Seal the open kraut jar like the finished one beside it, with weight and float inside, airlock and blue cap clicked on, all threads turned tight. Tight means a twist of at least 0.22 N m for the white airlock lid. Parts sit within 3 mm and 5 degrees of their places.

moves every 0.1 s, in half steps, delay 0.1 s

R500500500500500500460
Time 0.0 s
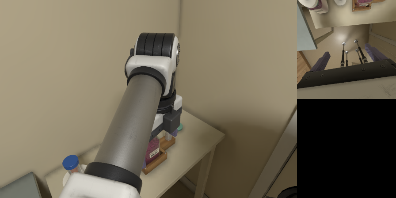C534 R500586320500600500567500574110e486554236

R502498509500500500460
R507498522500500500460
R512504542
R517514560500502500500e471502563
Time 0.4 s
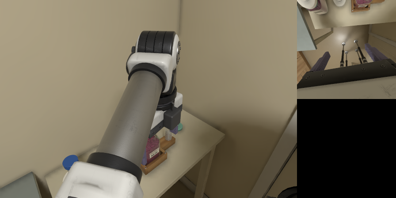C534 R502586324500600499567501574100e485552240

R525526581502502501460e460512589
R528538598502504501460e454526614
R532546609502504501473e464522623
R534552614500504500500e476518624
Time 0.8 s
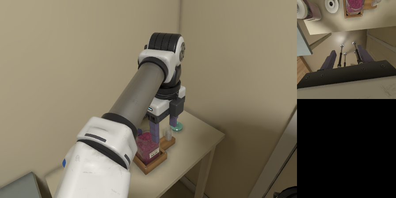C534 R507593343500600500569501573053e477556262

R534554616500504500500e481532629
R534558616502504499500e490536627
R532560616502504499500
R533560614502504501500
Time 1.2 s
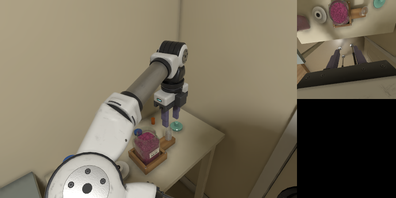C534 R514605367500600499571500571044e475561288

R533562614502506501500
R531564613502506501500
R531566611
R532566609504504501500
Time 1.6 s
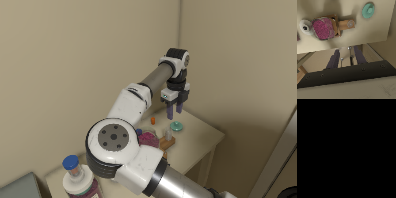C534 R521618390500600499573501568044e480567310

R530570609504506501500
R528572608
R527576604502504499500
R525578595
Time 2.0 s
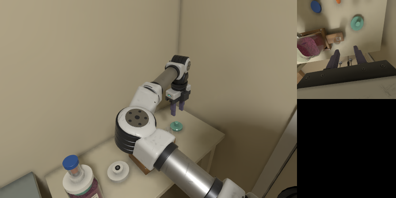C534 R527633412500600499575501566044e490576330

R521574580502502501500
R515566562502502501500
R510554542
R504542524
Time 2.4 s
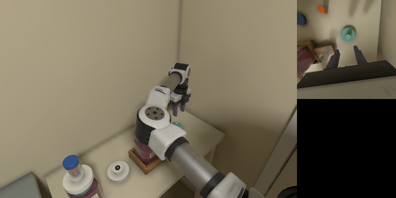C534 R531647425500600499576500565044e499585341

R501528511
R499514504
hold
R498502499
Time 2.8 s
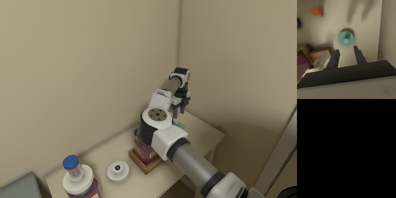C534 R531651426500600500576500565044e500587342

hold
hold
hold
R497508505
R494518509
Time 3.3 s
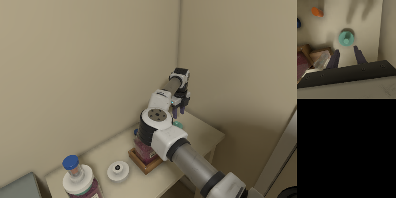C534 R531651426500600500576500565044e500587342

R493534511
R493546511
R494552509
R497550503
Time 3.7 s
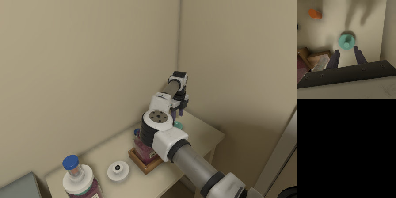C534 R530659428500600500576500565044e501592343

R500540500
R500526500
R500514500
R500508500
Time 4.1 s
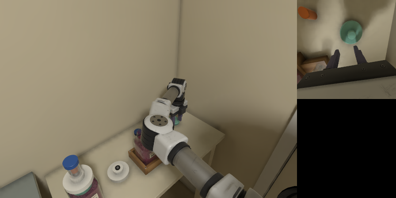C534 R530666428500600500576500564044e501595344

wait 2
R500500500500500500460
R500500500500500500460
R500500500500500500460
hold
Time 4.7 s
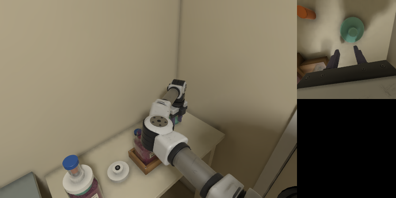C534 R530667428500600500576500564044e501595344

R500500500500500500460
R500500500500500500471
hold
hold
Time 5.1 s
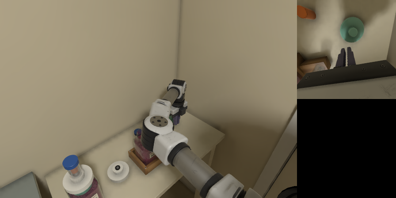C534 R530667428500600500576500564000e501595344

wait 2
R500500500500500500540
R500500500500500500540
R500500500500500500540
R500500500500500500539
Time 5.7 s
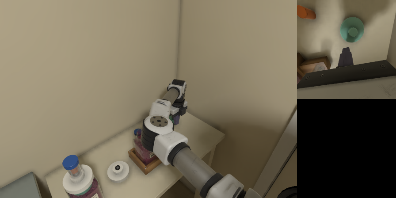C534 R530667428500600500576500564012e501595344

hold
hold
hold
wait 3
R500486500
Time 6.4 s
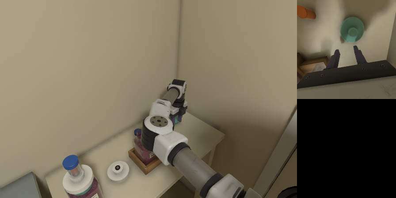C534 R530667428500600500576500564044e501595344

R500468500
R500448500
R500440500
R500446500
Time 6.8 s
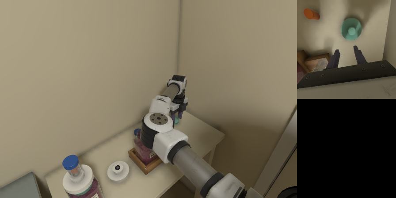C534 R529658428500600500576500564044e501591343

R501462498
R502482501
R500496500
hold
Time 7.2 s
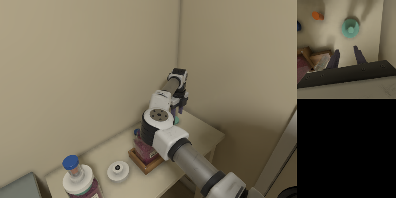C534 R530653428500600500576500564044e501588343

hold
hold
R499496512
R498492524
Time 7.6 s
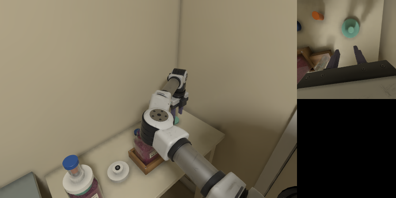C534 R529652429500600500576500565044e501588343

R495498542
R491510551502500501500
R492518546
R494518530
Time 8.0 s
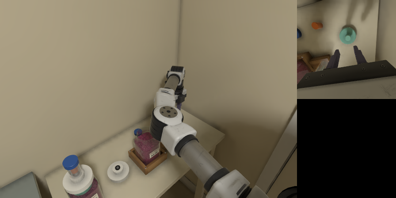C534 R528654438500600500576500565044e510591349

R498512514
R498506506
R499502502
hold
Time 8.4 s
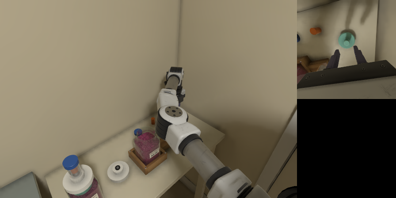C534 R528656440500600500576500565044e512592351

hold
R496508507
R492520514
R494538515
R496552509
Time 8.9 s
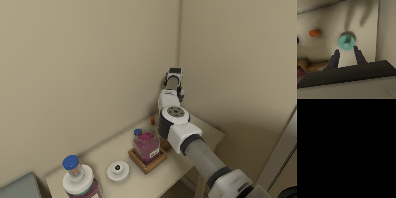C534 R527660442500600500576500564044e515595352

R499548504
R498534501
R498518499
R500508500
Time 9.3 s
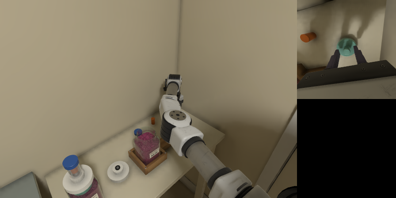C534 R526667442500600500576500564044e516599353

hold
R500502500
R500500500500500500460
R500500500500500500460
R500500500500500500460
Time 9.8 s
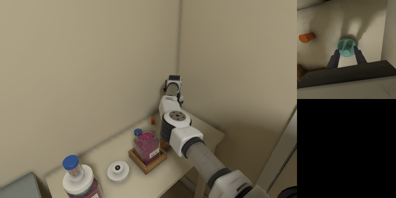C534 R526668442500600500576500564044e516599353

hold
R500500500500500500468
hold
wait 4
R499486498
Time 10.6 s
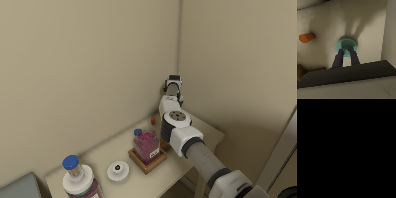C534 R526668442500600500576500564021e516599353

R497470495
R493448488
R489432479498500499500
R477420461
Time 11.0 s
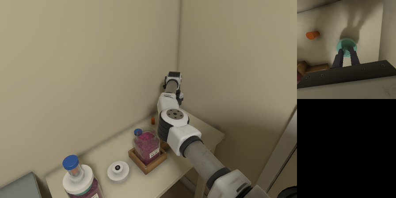C534 R525659440500600500576500565021e512594351

R468412446
R460412432
R456414424
R453420418498502499500
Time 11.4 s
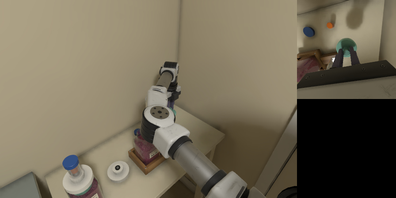C534 R517641427500600500576500565021e497583339

R452426415
R450430413
R447434410
R445438407
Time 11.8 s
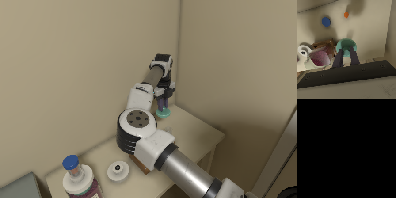C534 R507626410500600500577500564021e485574322

R446442405
R447448408
R448454412
R454464422e477478422
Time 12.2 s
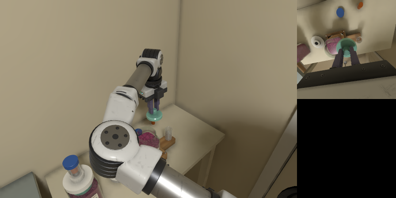C534 R495614389500600500577500564021e477568304

R461476436e484482434
R473488454
R481500468
R490504483
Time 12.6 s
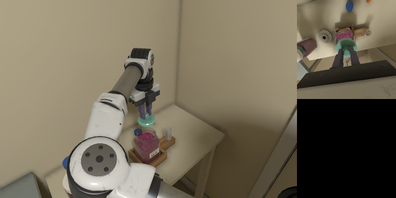C534 R490612380500600500577500564021e474566293

R495504495
hold
hold
hold
R500514500
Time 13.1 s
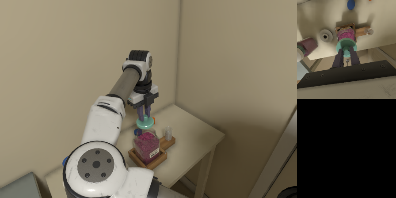C534 R490613380500600500577500564021e473567292

R502530501
R499552502
R499566502
R499576502
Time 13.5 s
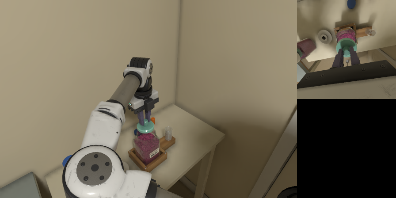C534 R490623380500600500577500564021e472571292

R498578499
R498566499
R500550500
R500532500
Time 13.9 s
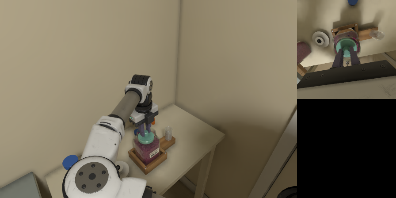C534 R490638380500600500577500564021e470578292

R500520500
R500512500
R500508500499500502500
hold
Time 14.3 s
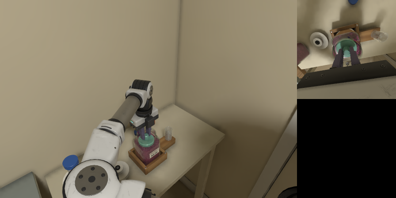C534 R490639380500600500577500564021e470579292

hold
R499500502500500500500
hold
hold
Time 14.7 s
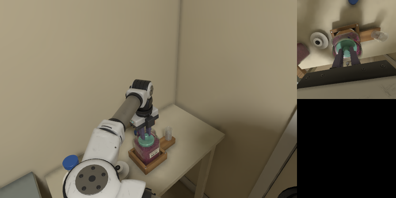C534 R490639380500600500577500564021e470579292

hold
hold
R501502498500500500510
hold
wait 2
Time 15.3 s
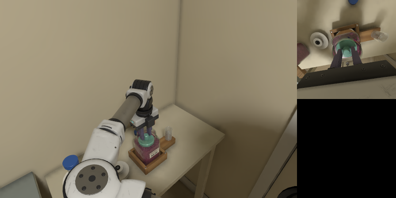C534 R490639380500600500577500564031e470579292

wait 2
R500488500
R500474500
R497452497500496500500
R488438491500492500535
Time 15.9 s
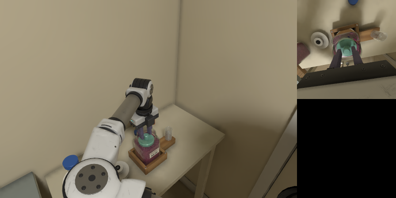C534 R489634380500600500576500565031e470577292

R458438472500478500500
R427456456500464500500
R403488442498452499500
R400518441500444500500
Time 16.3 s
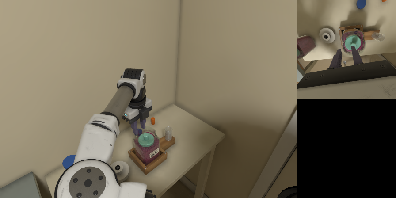C534 R479625374500600500563500577035e470572282

R411554446500440500500
R425582456500440500500
R446600468500444500500
R462604478500450500500
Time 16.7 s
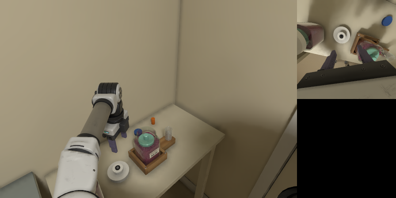C534 R462637363500600500526500597066e468578273

R478594488500460500500
R489578495500470500500
R497556497500482500500
R499538498500492500500
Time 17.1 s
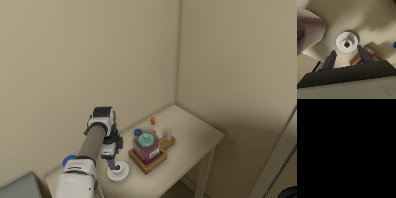C534 R458656361500600500500500600066e466586272

R500522500
R499510502499498502500
hold
R500500500500500500500
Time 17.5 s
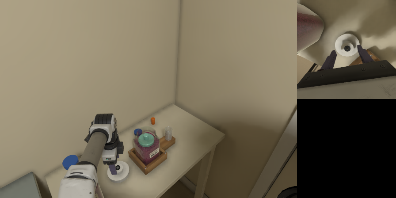C534 R458660361500600500497500600066e466587272

hold
hold
R506506502
R510516503
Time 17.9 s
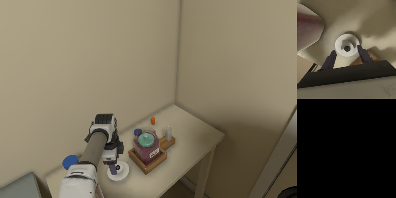C534 R458660361500600500497500600066e466587272

R508528502
R502536501
R500534500502500501500
R500524500
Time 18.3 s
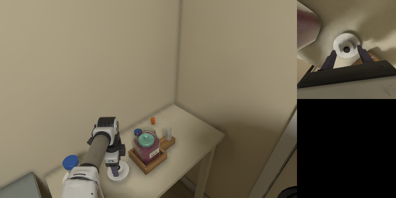C534 R459666361500600500497500600066e466590273

R500514500
hold
R499504502
R500502500500500500460
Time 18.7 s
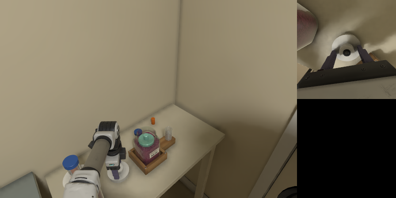C534 R459669361500600500497500600066e466592273

R500500500500500500460
R500500500500500500460
hold
R500500500
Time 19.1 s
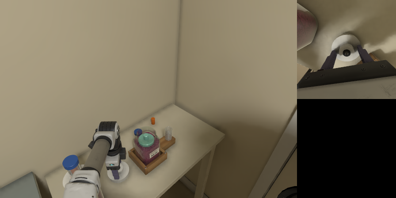C534 R459669361500600500497500600056e466592273

R500500500500500500460
R500500500500500500460
R500500500500500500490
R500500500500500500490
R500500500500500500490
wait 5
R500484500
R500468500
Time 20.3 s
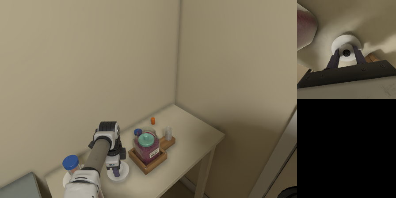C534 R459668361500600500497500600043e466591273

R502446501
R504430501498498499500
R505410503498488499500
R509402504500470500500
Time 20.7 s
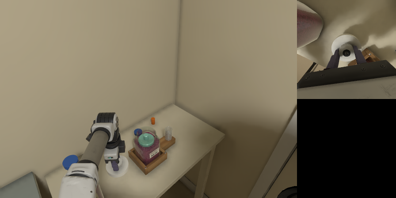C534 R460654362500600500494500600043e467584272

R511408505500438500500
R513422507501408498500
R512436509501394498500
R514442510501390498500
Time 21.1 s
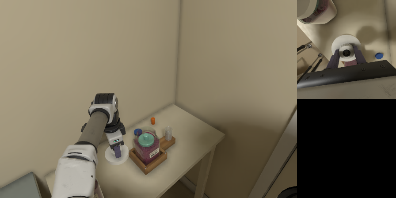C534 R462637363500600500441500581043e469573273

R514448508501390498500e511468507
R516450508501390498500e507480506
R518454509500390500500e502494509
R520456511500388500500e503490511
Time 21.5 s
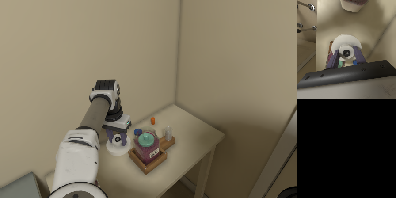C534 R465627365500600500401500515043e471568275

R523460514501388498500e502494515
R525462517501390498500e504492517
R528468518500390500500e507486520
R532470519500390500500e505492522
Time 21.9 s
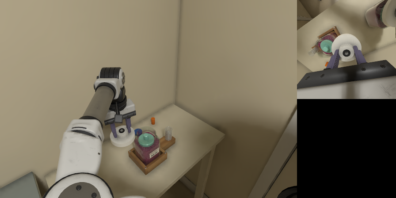C534 R470619368500600500420500440043e472566278

R538476522501390498500e506488524
R539486525501390498500e503498528
R543496526499388498500e505496528
R545504526499390498500e503504530
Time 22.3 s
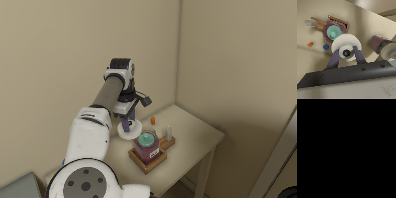C534 R478616373500600500486500401043e472565283

R545514526500394500500e502508532
R543522526500398500500e505502528
R537528524500412500500e508494525
R528528520500430500500
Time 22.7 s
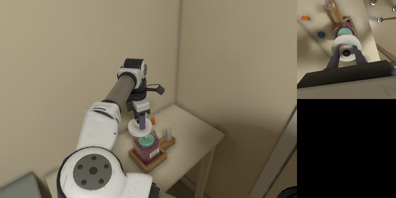C534 R487620378500600500554500416043e474565289

R520528511501452498500
R513524507501470498500
R507516504500486500500
hold
